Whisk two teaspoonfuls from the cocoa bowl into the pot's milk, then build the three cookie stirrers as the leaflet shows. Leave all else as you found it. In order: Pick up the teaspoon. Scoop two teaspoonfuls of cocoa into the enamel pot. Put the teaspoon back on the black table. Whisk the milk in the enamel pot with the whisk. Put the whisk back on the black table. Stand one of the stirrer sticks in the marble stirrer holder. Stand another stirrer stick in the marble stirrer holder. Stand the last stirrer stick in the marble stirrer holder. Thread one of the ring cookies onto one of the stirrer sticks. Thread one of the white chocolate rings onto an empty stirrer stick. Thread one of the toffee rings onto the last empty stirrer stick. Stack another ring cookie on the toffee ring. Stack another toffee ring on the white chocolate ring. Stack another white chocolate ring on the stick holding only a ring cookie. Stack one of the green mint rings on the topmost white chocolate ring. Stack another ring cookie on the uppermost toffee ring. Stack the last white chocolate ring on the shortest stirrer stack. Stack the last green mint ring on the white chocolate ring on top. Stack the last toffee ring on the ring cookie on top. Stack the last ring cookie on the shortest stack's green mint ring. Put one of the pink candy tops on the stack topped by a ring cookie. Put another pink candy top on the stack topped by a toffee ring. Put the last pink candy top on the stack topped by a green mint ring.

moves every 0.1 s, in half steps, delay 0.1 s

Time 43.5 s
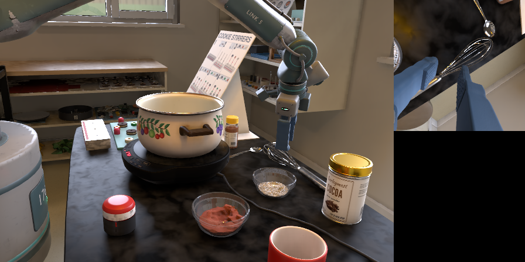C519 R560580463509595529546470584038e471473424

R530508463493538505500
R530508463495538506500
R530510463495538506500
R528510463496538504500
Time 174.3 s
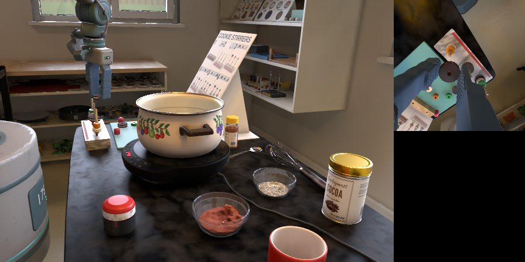C519 R419563510493600505421491560034e400428447

R495508487
R490520477
R488526475
R492522481
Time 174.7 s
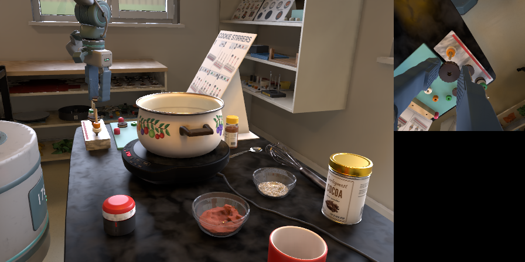C519 R418565509493600505421491560034e400428447

R495520487
R499518494
R498520498
R498524498
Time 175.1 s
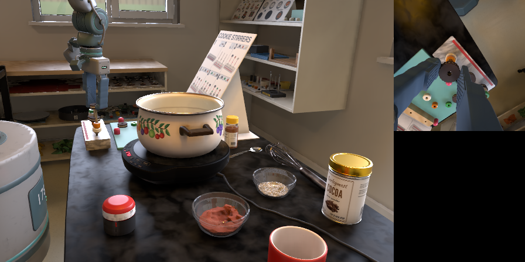C519 R417571506493600505421491560034e401430450

R498536498
R498546498
R498542500
R498528498
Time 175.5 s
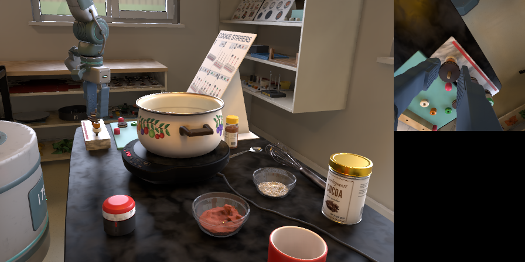C519 R417579506493600505421491560034e404434456

R498512496
hold
hold
hold
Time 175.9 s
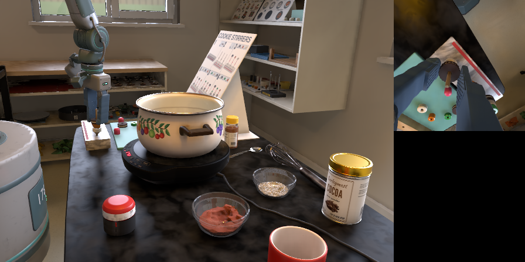C519 R417582506493600506421491560034e404435457

R500500498500500500510
R500500498500500500508
hold
R498498498
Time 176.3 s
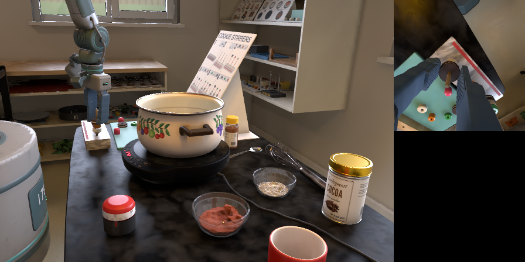C519 R417582506493600505421491560042e404435458

hold
R498496498
R498486500
R496468500
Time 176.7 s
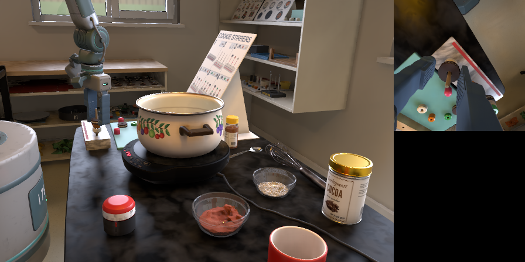C519 R417582506493600505421491560042e404435458

R496440502
R500416502
R522420516500498500493
R554450540500496500500
